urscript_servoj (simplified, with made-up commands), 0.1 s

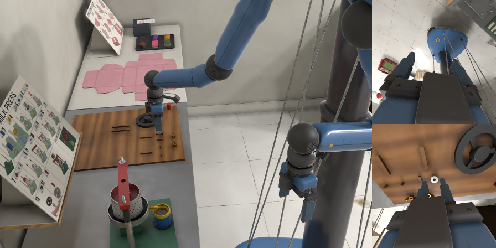R joints 54 19 56 0 -74 -37, 343 -578 58, 0 0 -100, -29 -96 0, 32. L joints 0 -35 141 0 -106 0, 219 215 245, 0 0 -100, 0 -100 0, 94. Torso joints 830. Base. Camera 790 906 1115, -30 -77 -57, -92 39 -5
right: servoj([0.9428, 0.3261, 0.9729, 0.0012, -1.2989, -0.6531])
right: rq_move(169)
left: servoj([-0.0014, -0.6049, 2.4606, 0.0005, -1.8558, 0.0016])
left: rq_move(0)
set_torso([0.830])
set_base([0.000, 0.000, 0.0000])

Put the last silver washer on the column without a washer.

right: servoj([0.9435, 0.3282, 0.9638, -0.0021, -1.2892, -0.6532])
